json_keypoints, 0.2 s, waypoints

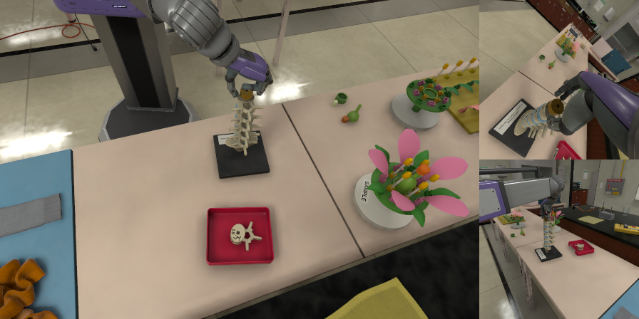R 534 522 1067, 0 0 -100, -28 96 0, 44, tips 15 18 122, 24 77 123, 6 77 123, -8 31 78, -18 32 71. Base. Camera 1023 482 1551, -51 4 -86, -1 100 6
{"arm": {"points": [533.8, 521.4, 1187.0, 543.2, 491.2, 1067.0, 525.4, 552.5, 1067.1], "thumb": [14.7, 18.3, 121.9], "index": [23.6, 76.9, 122.9], "middle": [6.4, 77.3, 122.9], "ring": [-8.4, 31.4, 78.0], "little": [-18.4, 32.2, 70.6]}, "base": [0.0, 0.0, 0.000]}

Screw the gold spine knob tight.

{"arm": {"points": [534.1, 521.8, 1187.0, 542.1, 494.9, 1066.9, 526.4, 549.4, 1067.0], "thumb": [14.7, 23.3, 121.9], "index": [23.6, 71.9, 123.0], "middle": [6.4, 71.8, 122.9], "ring": [-8.4, 31.3, 77.7], "little": [-18.3, 32.0, 70.7]}, "base": [0.1, 0.0, 0.000]}
